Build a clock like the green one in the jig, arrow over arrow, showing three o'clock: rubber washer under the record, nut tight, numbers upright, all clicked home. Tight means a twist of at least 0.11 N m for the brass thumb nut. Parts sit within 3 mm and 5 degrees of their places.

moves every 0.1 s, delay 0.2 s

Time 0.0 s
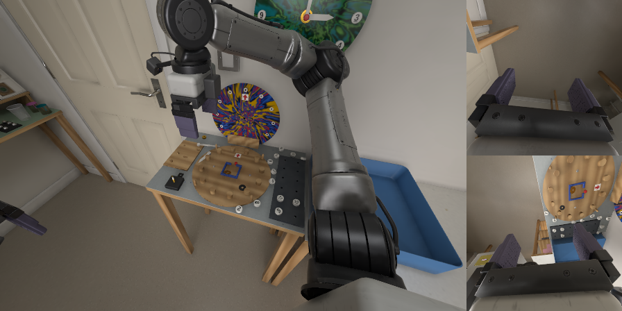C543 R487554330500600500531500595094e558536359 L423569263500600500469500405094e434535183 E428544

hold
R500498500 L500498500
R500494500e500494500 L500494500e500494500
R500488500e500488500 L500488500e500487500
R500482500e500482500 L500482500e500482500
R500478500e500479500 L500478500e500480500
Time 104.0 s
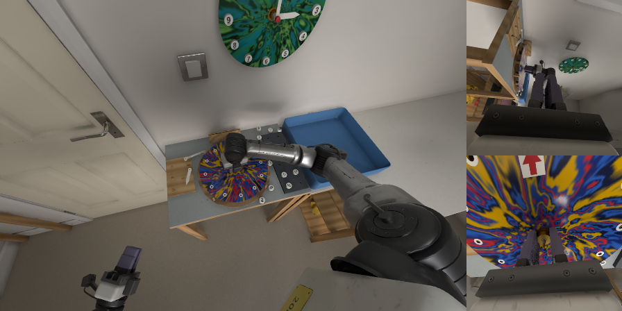C559 R506666330499600507598500518021e587630318 L432644252521498598500400498008e394592152 E457559

R500499500500557500500e495493507
R500499501500557500500e497489512
R500500500500553500500e496497505
R500500500500534500500
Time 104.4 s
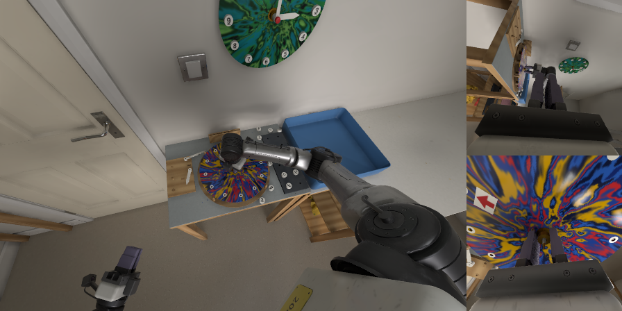C559 R506667330505600506579500439021e584633316 L432644252521498598500400498008e394592152 E457559

R500499499500513500500
R500499500
hold
R500500500500500500508
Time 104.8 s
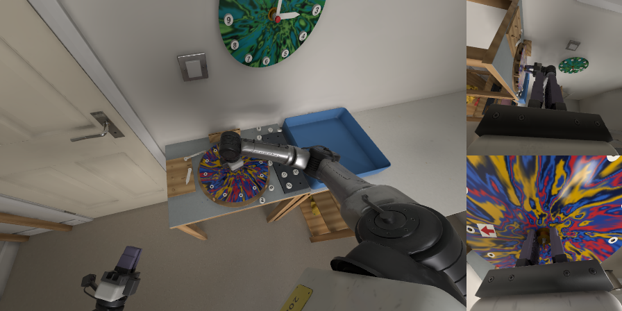C559 R506666330507600504548500412021e582633317 L432644252521498598500400498008e394592152 E457559

hold
hold
hold
R500500500500496500500
R500500500500476500500
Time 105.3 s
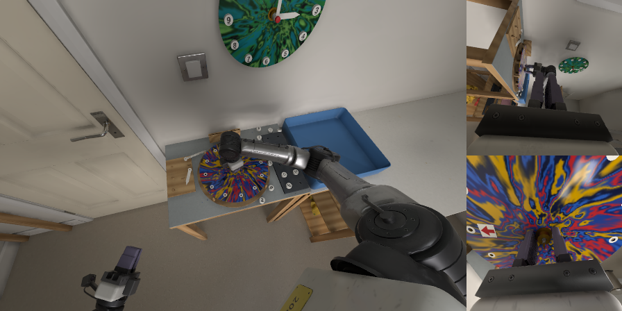C559 R506666330507600504548500412029e582633317 L432644252521498598500400498008e394592152 E457559

R500500500500455500500
R500499501500445500500
R501500501500444500500
R500500500500443500500e510480513
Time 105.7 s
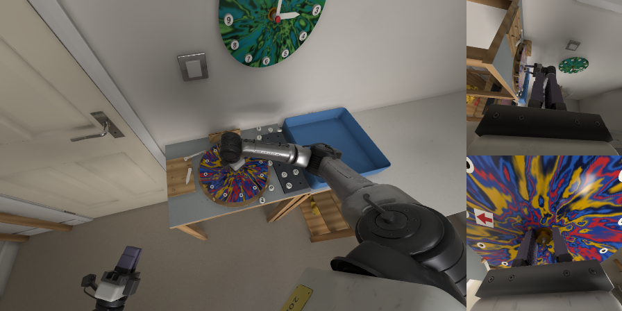C559 R505666330506600506574500433029e584630319 L432644252521498598500400498008e394592152 E457559

R500500499499443500500
R500499500499443500500
R500500500500443500500
R500500500500443500500
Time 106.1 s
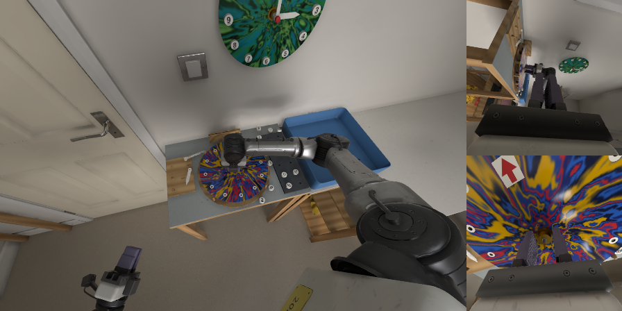C559 R506666330499600508600500509029e588622325 L432644252521498598500400498008e394592152 E457559

R500500500500443500500
R500500501500443500500
R500500500500443500500
R500500500500443500500
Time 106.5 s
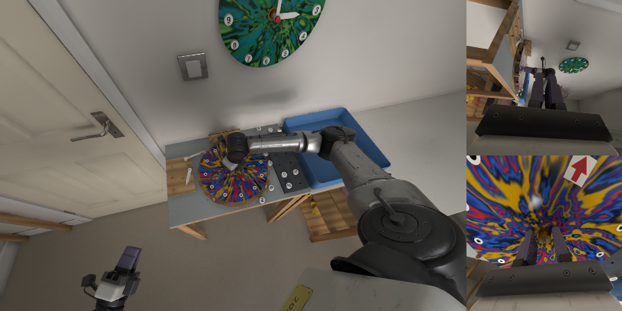C559 R506666330494600505560500580029e590616328 L432644252521498598500400498008e394592152 E457559

R500500500500443500500
R500500500500443500500e496488507
R499499500500442500500
R500499500500442500500
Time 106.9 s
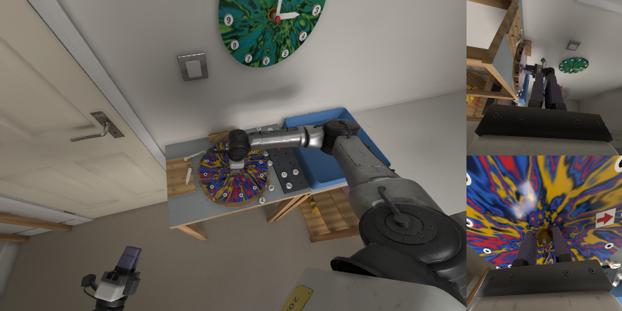C559 R506666330492600499481500598029e591611330 L432644252521498598500400498008e394592152 E457559

R500500500500443500500
R500501500500443499500
R500500500500443500500
R500499500500443500500 L500500500
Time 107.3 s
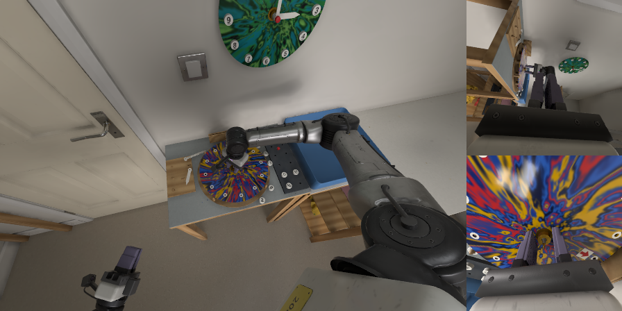C559 R506666330495600493414500551029e589607333 L432644252521498598500400498008e394592152 E457559

R501500500500443500500
R500500500500443500500
R500500500500443500500
R500500500500443500500e492490505
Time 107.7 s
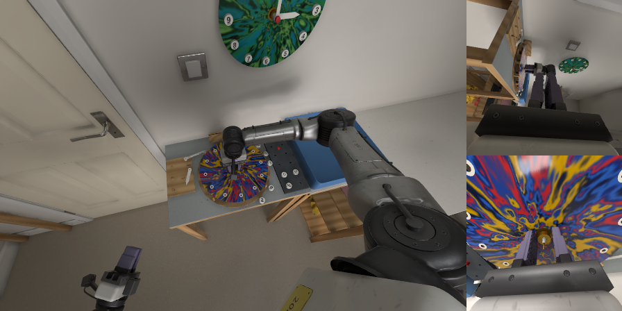C559 R506666330502600492404500470029e585605334 L432644252521498598500400498008e394592152 E457559

R500500500500446500500
R500499500500465500500
hold
R500500500
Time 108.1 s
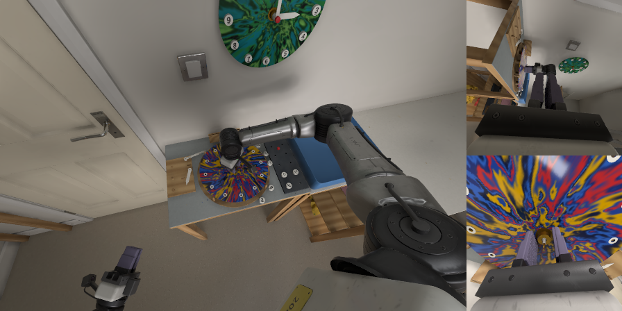C559 R506666330507600497456500410029e582602336 L432644252521498598500400498008e394592152 E457559

hold
R500500500500500500497
hold
hold
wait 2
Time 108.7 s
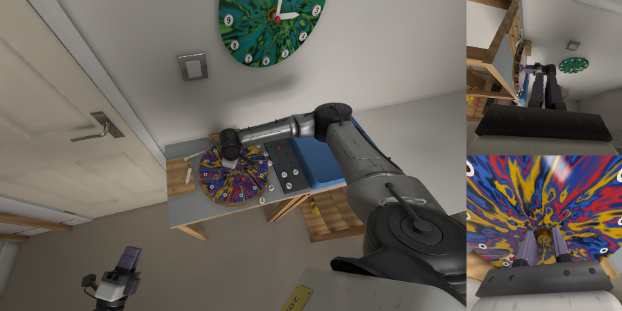C559 R506666330508600497467500406029e582601336 L432644252521498598500400498008e394592152 E457559

R500500500500500500497
hold
R500500500500500500497
hold
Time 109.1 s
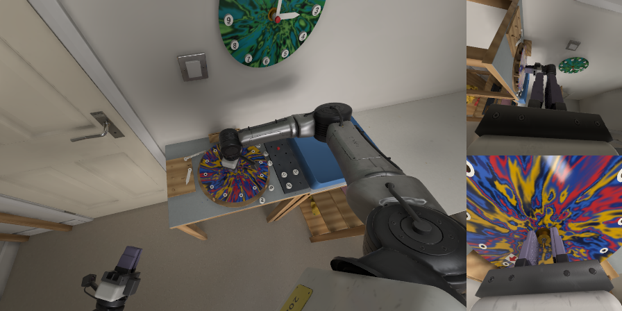C559 R506666330508600497467500406022e582601336 L432644252521498598500400498008e394592152 E457559

R500500500500500500497
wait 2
R500500500500504500497
R500500500500524500500
R500500500500544500500
R500500500500555500500
R500500500500557500500
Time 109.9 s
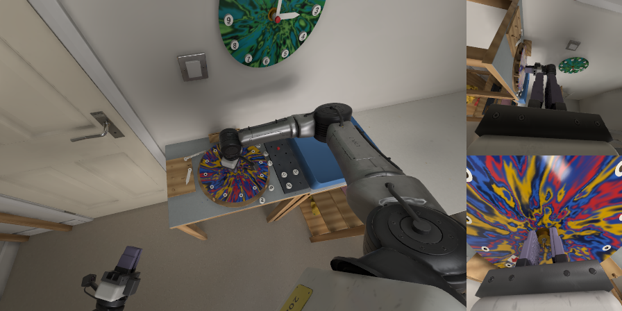C559 R506666330507600496454500411021e582602336 L432644252521498598500400498008e394592152 E457559

R500501500500557500500
R500500500500557500500
R500500500500557500500
R500501500500558500500
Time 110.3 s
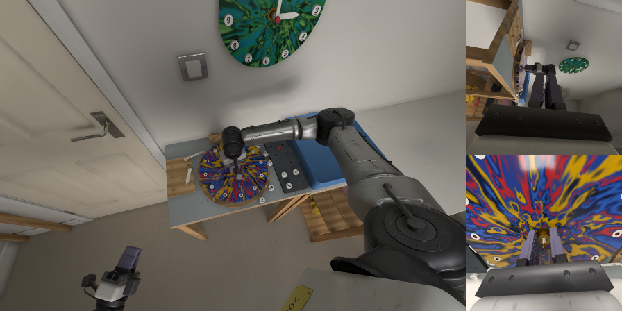C559 R506666330502600492404500472021e585605334 L432644252521498598500400498008e394592152 E457559

R500501500500557500500
R500500500500557500500e506503497
R500500500500557500500
R500501500500557500500
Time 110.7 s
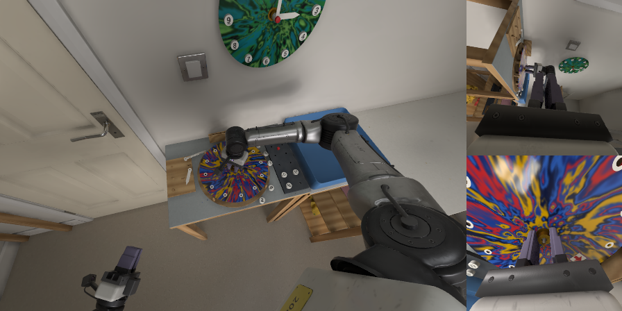C559 R506666330495600493415500553021e589608332 L432644252521498598500400498008e394592152 E457559

R500501500500558500500
R500500500500558499500
R500500500500557500500
R500501500500557500500
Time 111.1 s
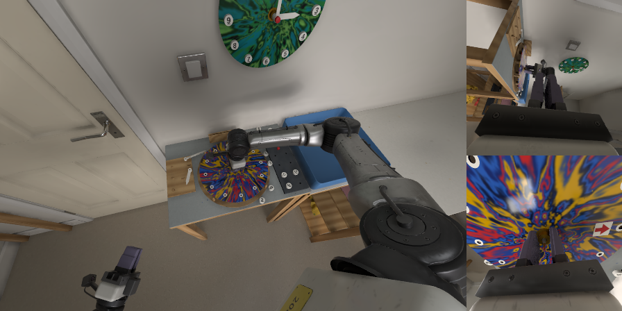C559 R506667330492600499482500598021e591610331 L432644252521498598500400498008e394592152 E457559

R500501500500557500500
R500501500500557500500
R500501500500557500500
R500501500500557500500e494513493
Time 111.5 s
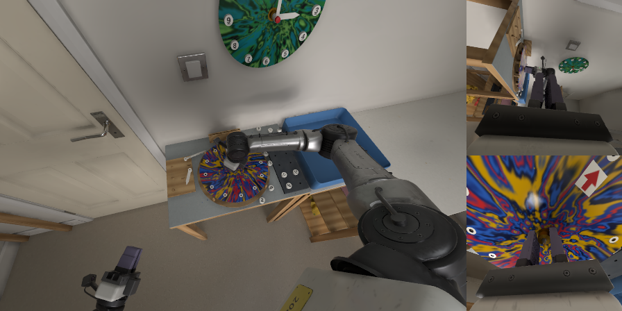C559 R506667330494600505561500579021e590616328 L432644252521498598500400498008e394592152 E457559

R500501500500558500500
R500501500500558500500
R500501500500557500500
R500501500500557500500
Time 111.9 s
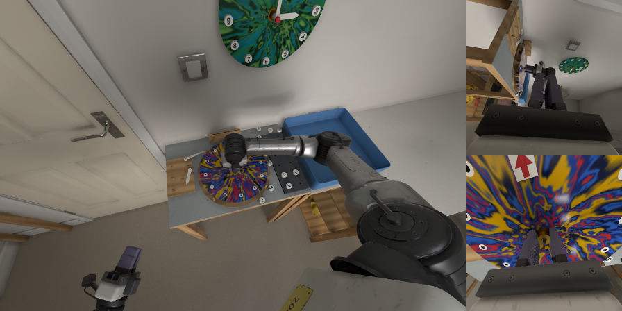C559 R506667330500600508600500507021e588622325 L432645252521498598500400498008e394592152 E457559

R500501500500557500500e492517489
R500501500500553500500
R500501500501534500500
R500501500501513500500
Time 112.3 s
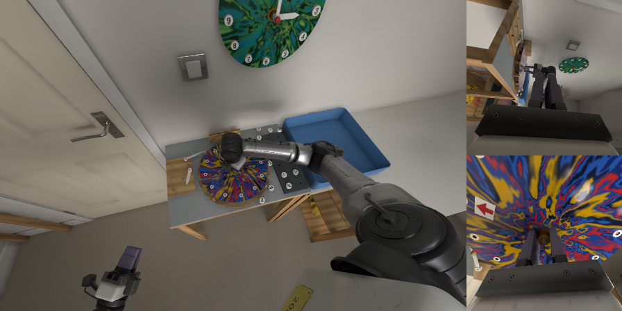C559 R506667330506600505572499431021e584629320 L432644252521498598500400498008e394592152 E457559

hold
hold
R500501500500500500508
hold
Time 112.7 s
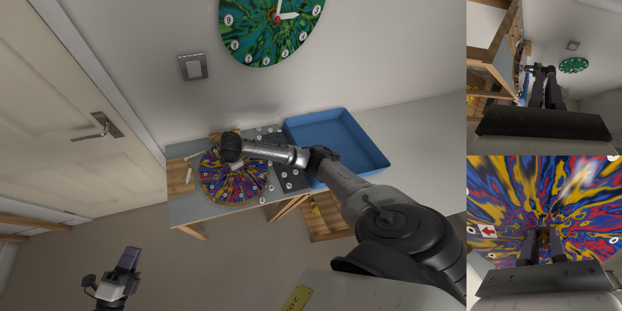C559 R506667330507600504548500412021e583632318 L432644252521498598500400498008e394592152 E457559

hold
hold
R500500500
hold
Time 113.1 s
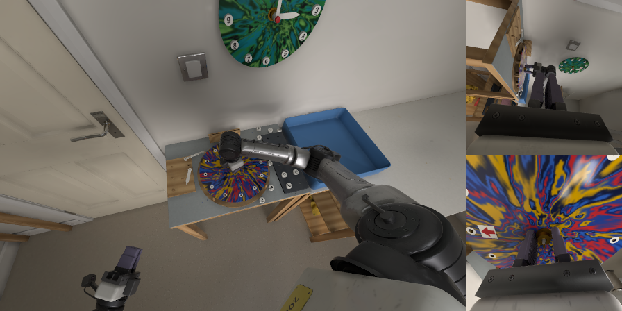C559 R506667330507600504547500412029e583632317 L432644252521498598500400498008e394592152 E457559

R500499500500495500500
R500500500500476500500
R500500500500456500500
R500500500500445500500
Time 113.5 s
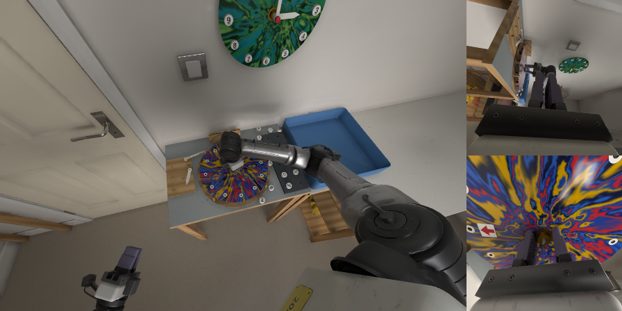C559 R506667330507600504553500415029e583632318 L432644252521498598500400498008e394592152 E457559

R500500500499443500500
R499500500499443500500e509480513
R499499500500443500500
R500499501500443500500
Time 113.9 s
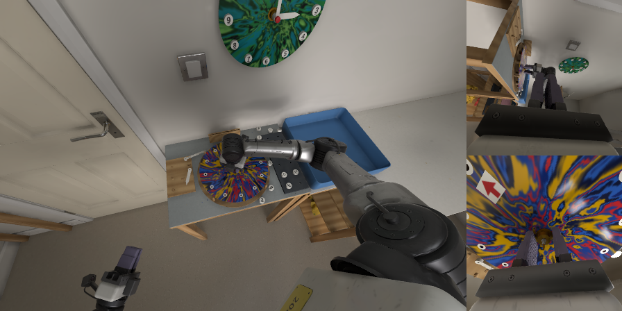C559 R506667330502600508598500478029e586626322 L432644252521498598500400498008e394592152 E457559

R500500500499443500500
R500500500499443500500
R500500500500443500500
R500500500500442500500
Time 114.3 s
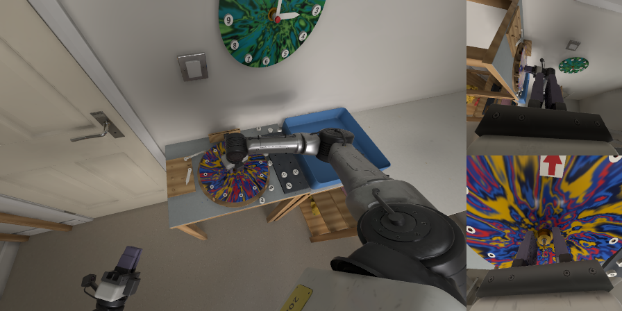C559 R506667330496600506582500557029e589618327 L432644252521498598500400498008e394592152 E457559

R500500499500442500500
R500500500500443500500
R500500500500443500500
R500500500500443500500
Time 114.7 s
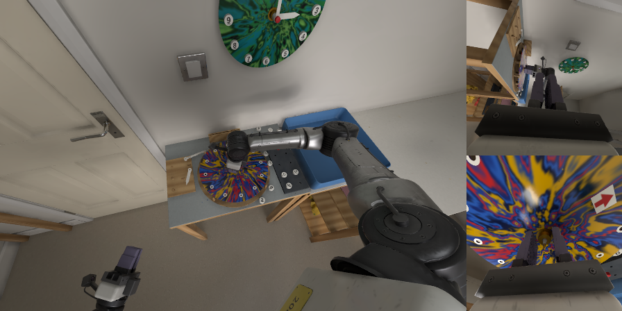C559 R506667330492600501511500599029e591613329 L432644252521498598500400498008e394592152 E457559

R500500500500443500500e495488507
R500500500500443500500
R500499500500443500500
R500500500500442500500
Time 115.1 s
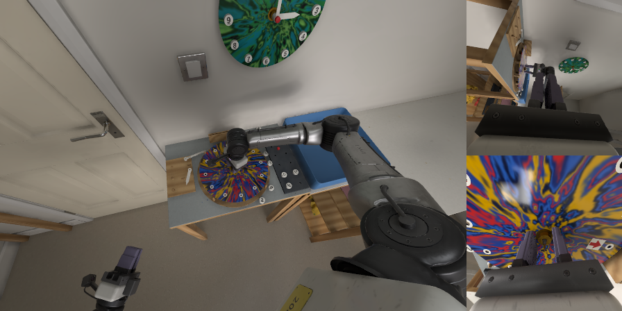C559 R506667330494600495434500575029e590609332 L432644252521498598500400498008e394592152 E457559

R500500500500442500500
R500500500500443500500
R500500500500443500500
R500500500500443500500
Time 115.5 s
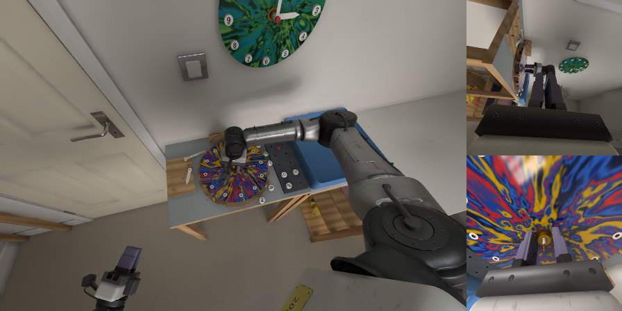C559 R506667330500600492400500501029e587606334 L432644252521498598500400498008e394592152 E457559

R500500500500443500500
R500500500500442500500
R500500500500446500500
R500500500500466500500
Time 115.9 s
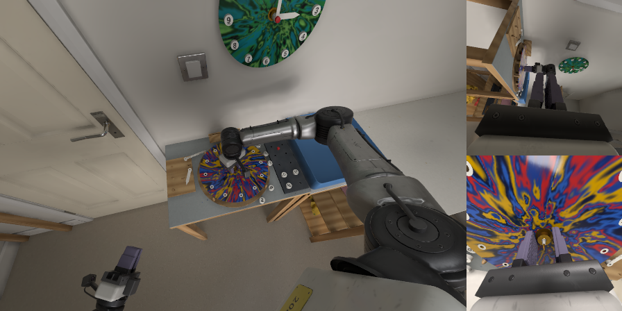C559 R506667330506600494432500427029e583604335 L432644252521498598500400498008e394592152 E457559

R500499500500487500500
hold
hold
R500501500500501500497
